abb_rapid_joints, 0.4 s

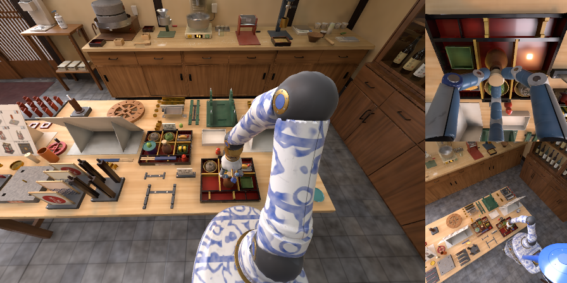R joints 7 27 19 131 -23 25 -28, 396 57 119, 0 -1 -100, 51 86 -1, 23, tips 0 -20 146, 17 8 145, -17 10 146. Torso joints 586. Base. Camera 17 149 825, 63 -2 -77, -3 -100 0
MoveAbsJ [7.2,27.0,19.5,131.1,-22.9,24.9,-28.0], vmax, fine, tool0;
g_MoveTo 22.6;
Set_thumb [0.0,-19.7,146.0];
Set_index [17.0,8.4,145.1];
Set_middle [-16.6,9.8,146.3];
Set_torso [585.6];
Set_base [0.0,0.0,0.0];

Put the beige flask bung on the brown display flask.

MoveAbsJ [5.6,28.4,17.7,131.4,-24.5,22.6,-26.4], vmax, fine, tool0;
g_MoveTo 7.2;
Set_thumb [1.0,-10.7,142.0];
Set_index [9.5,3.5,141.9];
Set_middle [-8.7,2.8,142.3];
